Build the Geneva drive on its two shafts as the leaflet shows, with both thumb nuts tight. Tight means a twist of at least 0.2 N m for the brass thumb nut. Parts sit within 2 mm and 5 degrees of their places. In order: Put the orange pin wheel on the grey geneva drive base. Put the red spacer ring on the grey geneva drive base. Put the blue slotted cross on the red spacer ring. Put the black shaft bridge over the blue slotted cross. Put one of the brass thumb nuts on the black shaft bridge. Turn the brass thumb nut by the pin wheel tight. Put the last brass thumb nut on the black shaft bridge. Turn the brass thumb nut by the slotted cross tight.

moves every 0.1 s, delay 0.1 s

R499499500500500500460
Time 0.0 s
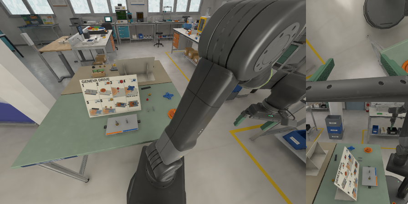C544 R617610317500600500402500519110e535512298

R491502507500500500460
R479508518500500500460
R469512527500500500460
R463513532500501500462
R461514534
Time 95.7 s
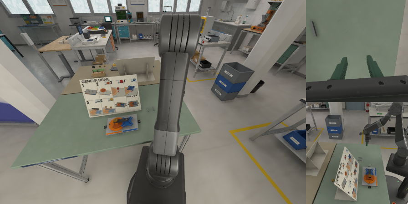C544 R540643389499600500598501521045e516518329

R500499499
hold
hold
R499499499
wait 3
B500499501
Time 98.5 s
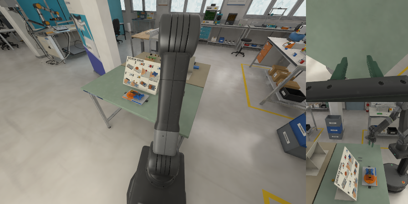C544 R540642389500600500598500521045e514518331

B487431585
B487430586
B488430586
B488430585
B488431584
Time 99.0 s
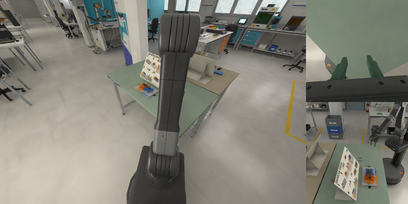C544 R540642389500600500598500521045e514518331

B487433583
B488434581
B488435579
B488437577
B488440574
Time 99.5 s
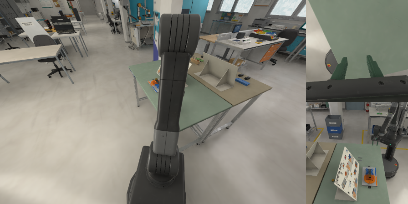C544 R540643389500600500598500521045e514518331

B489443570
B490446567
B490449563
B490452558
B490456554
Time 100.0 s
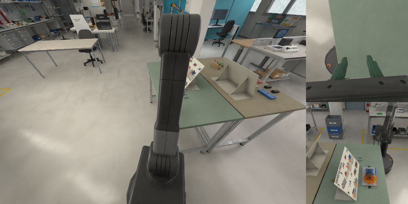C544 R540643389500600500598500521045e514518330

B491460550
B492464544
B493469539
B494473534
B495478528
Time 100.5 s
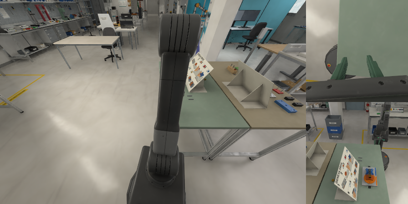C544 R540643389500600500598500521045e515518330

B496482522
B497487516
B498492510
hold
hold
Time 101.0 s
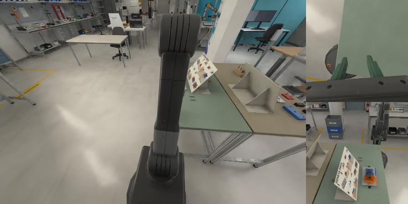C544 R540643389500600500598500521045e515518329

hold
B500498500
B501493501
B502486502
B503478503
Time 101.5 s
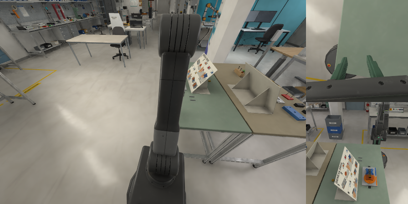C544 R540643389500600500598500521045e516518329

B505470504
B506462505
B507456505
B508450506
B508445507
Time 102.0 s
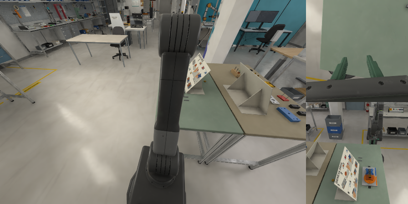C544 R540643389500600500598500521045e513518329

B509440507
B510436507
B511433508
B511431509
B511430509
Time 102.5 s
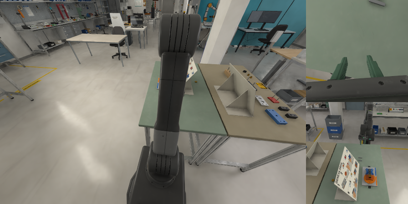C544 R540643389500600500598500521045e512518329

B511430509
B511430508
B510432508
B510435508
B510438508
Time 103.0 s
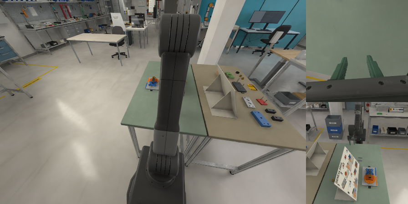C544 R540643389500600500598500521045e512518329

B509442507
B508447506
B507453506
B506460505
B505467504
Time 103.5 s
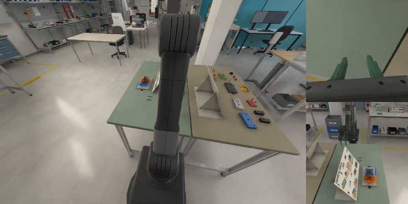C544 R540643389499600500598501521045e513518329

B504474503
B503481502
B502489501
hold
hold
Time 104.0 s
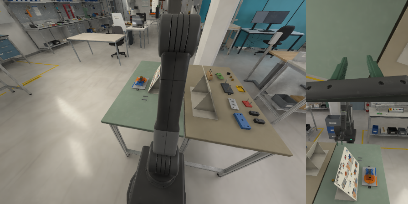C544 R540643389499600500598501521045e515518329

hold
hold
hold
R504501513504500501500
R508503529507501501500
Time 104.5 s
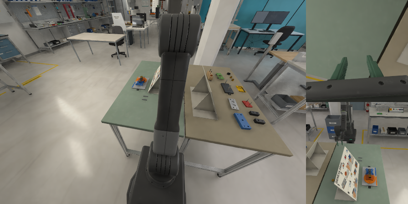C544 R540643390499600500598500521045e516518329

R511505541510501502500
R513505548512501502500
R514505551513501502500
R514505551513501502500
R514504551513501503500
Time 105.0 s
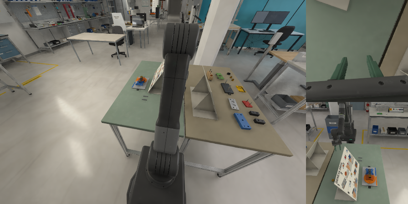C544 R547646414496598520598500519045e520524340

R514504552513501503500
R514504552513502502500
R512505551511502502500
R510505550509501502500
R509505549508500501500
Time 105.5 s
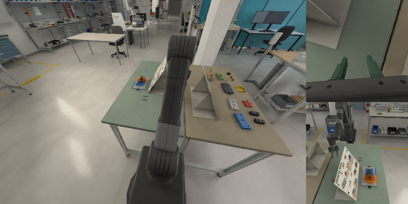C544 R555649442493591540599500517045e526534353

R507505548506500501500
R506505547504500501500
R505506546503500500500
R504507545
R502507545
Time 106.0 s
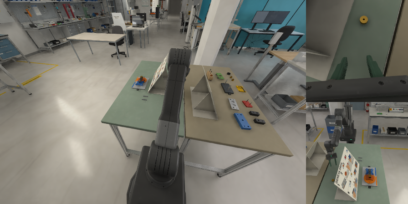C544 R559652468492588547599500517045e530549367

R502506545
R502506544
R503506541
R502505535
R502503526
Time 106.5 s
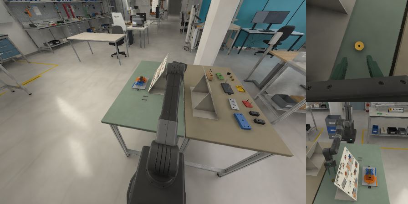C544 R560656492492588547599500517045e531572381

R501501513
hold
hold
R500499499
hold
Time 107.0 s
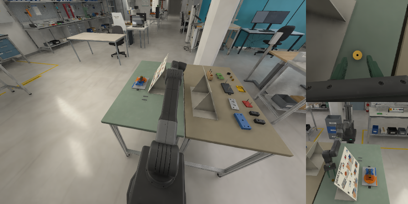C544 R561657497492588548599500517045e531582385

R499501500
R499507503501500501500
R498514507
R499517508501501500500
R498516506
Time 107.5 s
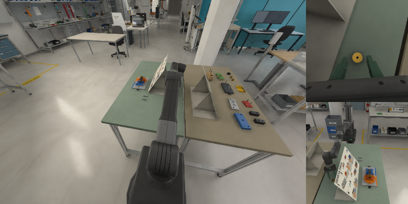C544 R560661499491587548599501517045e531587387

R499513504501500500500
R499511502
R499506500
R499501499
hold
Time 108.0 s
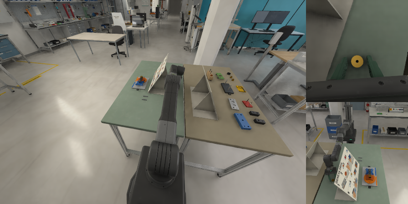C544 R560668501491587549599500516045e531594388

R500499499501500500460
R500499499501500500460
R500499499500500500460
R500499499500500500468
hold
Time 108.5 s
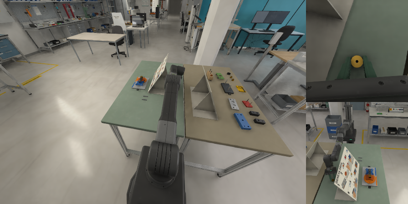C544 R560667501491587549599500516026e531594388

hold
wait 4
R500489496
R500478491
R500470481
R498472470
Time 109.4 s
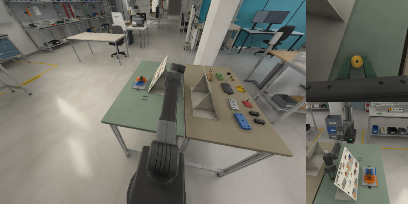C544 R560662499491586550599500516026e531588387

R495479460
R492489452
R491494448
R492494447
R492494448
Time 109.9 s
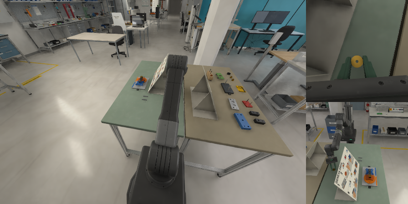C544 R557654476492586550599500516026e529558374

R491494448
R490495449
R489495449
R486494450
R481494452
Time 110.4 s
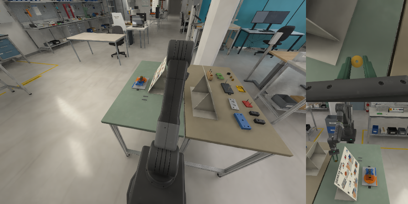C544 R551651448492586550599500516026e527539358

R475495455
R470495458
R466495464
R465496471
R470497480
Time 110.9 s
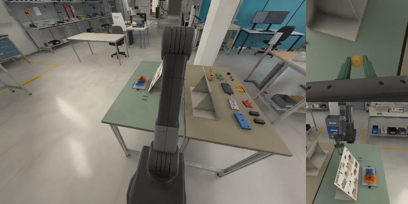C544 R536649427492586550599500516026e519526344

R477498488
R488498494
hold
R500499499
hold
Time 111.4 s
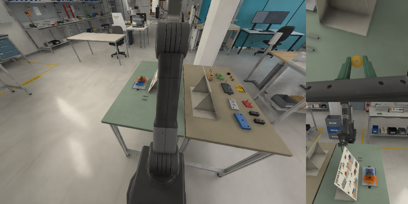C544 R528648422491586549599500516026e514523340

B500501500
B500506500
B500517500
B500530500
B501542499
B501551499
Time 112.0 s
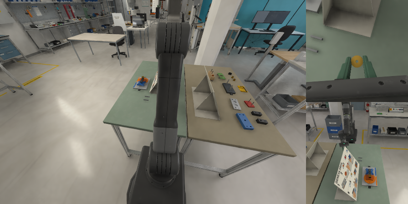C544 R528648422491586550599501517026e513523340

B501558499
B501562499
B501564499
B501563499
B501560499
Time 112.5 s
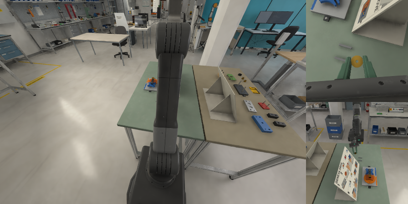C544 R528648422491586549599500516026e514523340

B500554499
B500546499
R501499498 B500536500
B501524500
B501512500
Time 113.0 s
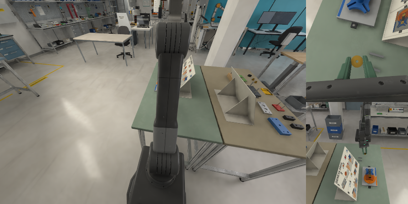C544 R529648422492587549599500516026e515523339

hold
hold
hold
hold
hold
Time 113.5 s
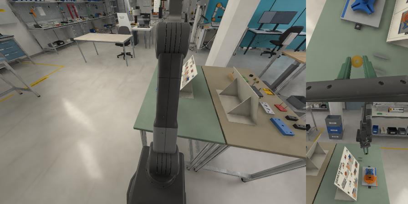C544 R528648422491586549599500516026e514523340

hold
R500499513500498500500
R500499527500495500500
R501500539500494500500
R501499545500493500500
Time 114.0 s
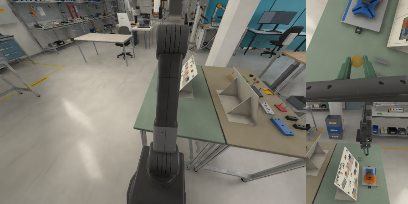C544 R528648428490587549598500520026e514525343

R501499547500492500500
R501499547500492500500
R501499547501493500500
R501499547501493500500
R501499545501493500500
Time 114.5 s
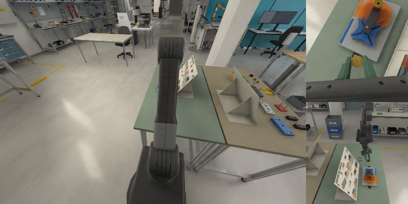C544 R529648454483587546594500533026e517537358

R501499543501493501500
R501499536501494501500
R501498527501495500500
R500498514
hold
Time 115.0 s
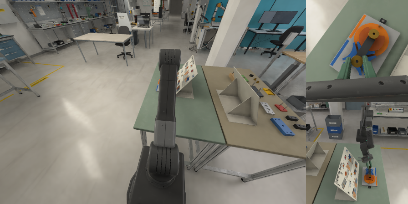C544 R530648475477587544590501545026e519551370

hold
hold
R500503500
R500507501
R499508501
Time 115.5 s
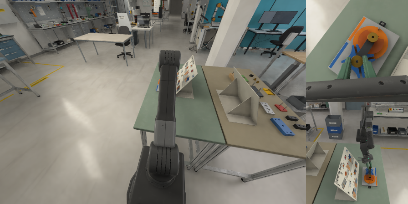C544 R530649476477587545589500545026e519552372

R499505500
R500504499
R500504498
hold
hold
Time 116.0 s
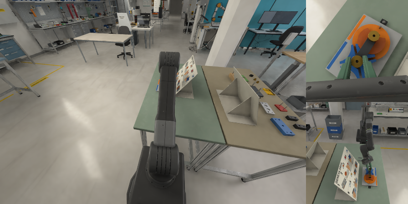C544 R529653477477586545589500545026e519554373

R500500499500500500513
hold
hold
hold
hold
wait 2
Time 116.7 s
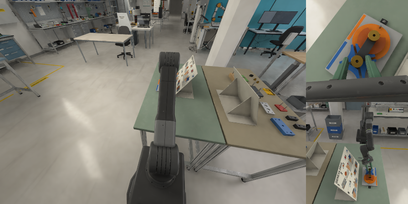C544 R530653477477586545589500545039e519555373

R500498498497500498500
R500499498492500496500
R499500499488500494500
R500500499486500493500
R501499499485500492500
R501500498484500492500
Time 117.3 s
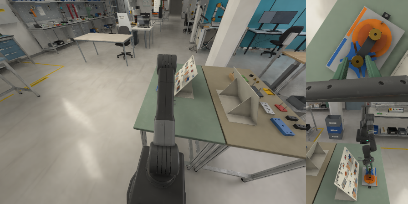C544 R530653476484594530589501545039e517559376

R500501498484500492500
R501501498486500492500
R500501498489499494500
R500500498492496496500
R501500498496478497500
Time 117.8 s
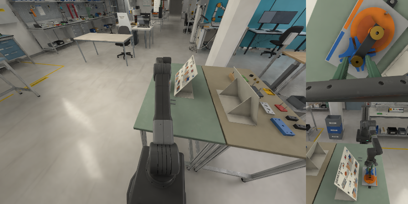C544 R530653476498600504589500545039e512575385

R501500498499459499500
R500499499501450500500
R500499499501448500500
R500499499500447500500
R500499499500447500500
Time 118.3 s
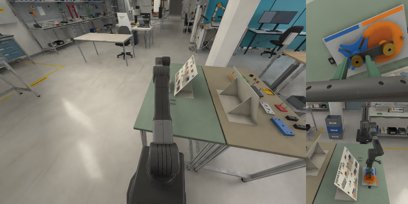C544 R530654476500600500538500592039e512578386

R500499499500448500500
R500499499500448500500
R500499499500448500500
R500499498500448500500
R500499498501448500500
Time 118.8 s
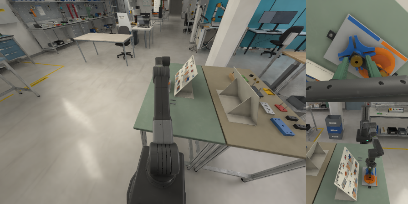C544 R530654476500600500444500583039e512579386

R501499499501447500500
R501499499500447500500
R500499499500448500500
R500499499500448500500
R500499498500448500500
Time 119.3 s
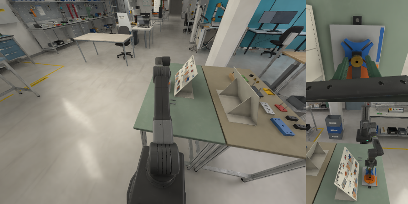C544 R530654476499600500400499499039e512578386

R500500498500448500500
R500499499501448500500
R500499499501447500500
R501499499501447499500
R501499499500448499500
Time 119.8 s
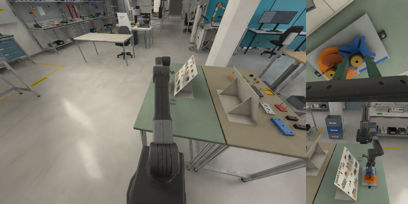C544 R530654476499600500445500416039e512578386

R500499499500448500500
R500499499500448500500
R500499498501448500500
R500499498501447500500
R500499499500447500500
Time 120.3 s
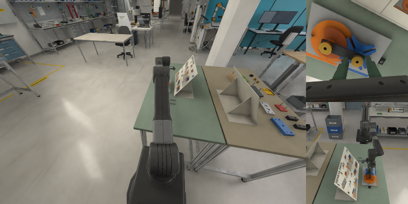C544 R530654476500600500539500408039e512578386

R500499500500448500500
R500499499500452500500
R500499498500470500500
R500499498500489500500
hold
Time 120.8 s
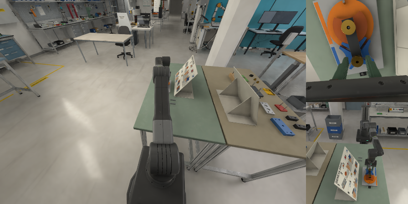C544 R530654476500600500595500469039e512578386

R500499499501500500461
hold
hold
hold
hold
